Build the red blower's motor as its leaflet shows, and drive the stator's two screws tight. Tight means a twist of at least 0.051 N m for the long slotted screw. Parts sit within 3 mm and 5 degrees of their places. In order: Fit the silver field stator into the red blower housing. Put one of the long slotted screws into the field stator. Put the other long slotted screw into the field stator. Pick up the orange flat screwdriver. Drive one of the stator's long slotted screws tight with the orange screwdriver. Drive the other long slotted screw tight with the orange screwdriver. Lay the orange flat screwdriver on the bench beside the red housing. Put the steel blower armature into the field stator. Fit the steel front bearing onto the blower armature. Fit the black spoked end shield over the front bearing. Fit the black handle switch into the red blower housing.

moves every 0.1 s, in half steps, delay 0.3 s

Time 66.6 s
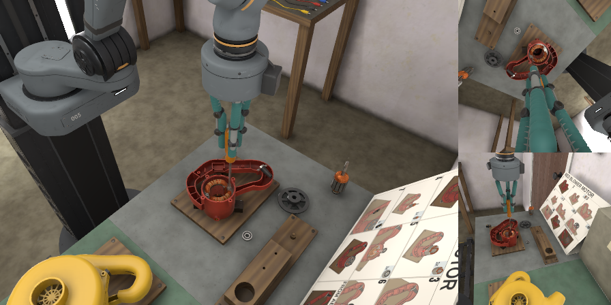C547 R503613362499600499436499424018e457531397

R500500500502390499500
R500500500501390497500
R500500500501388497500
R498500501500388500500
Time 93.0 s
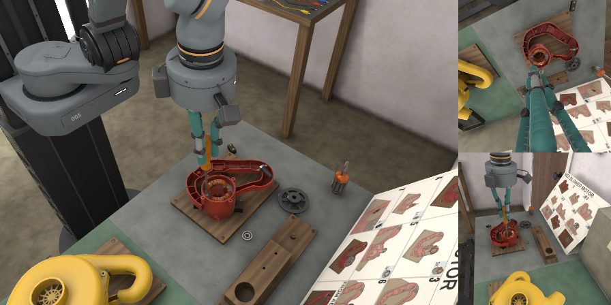C547 R491613356500600501512499599018e454531401

R500500500502386499500
R500500500501384497500
R500500500501384497500
R500500500501384497500
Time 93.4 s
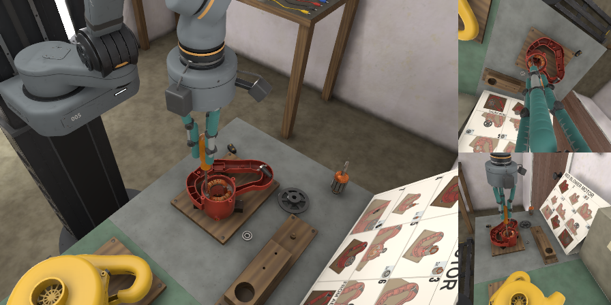C547 R491613356499600501432499574018e453530399

R500500500500384500500
R500500500500386500500
R500500500502386499500
R500500500502384499500
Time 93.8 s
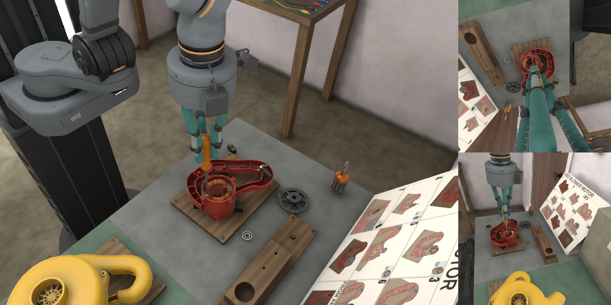C547 R491613357499600499400499496018e451529398

R498500501502384499500
R500500500502386499500
R499500498502384499500
R499500498502384499500e491498494
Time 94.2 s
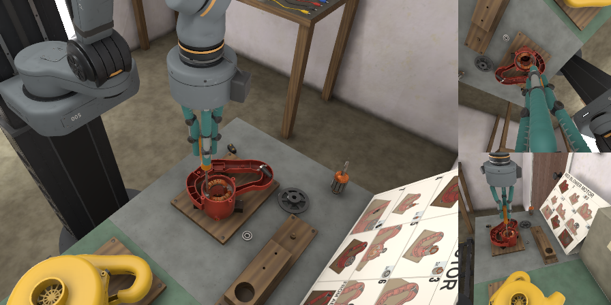C547 R491613357500600499438499421018e448528396

R500500500501384497500
R501500502499386498500
R500500500500386500500
R499500498500384500500
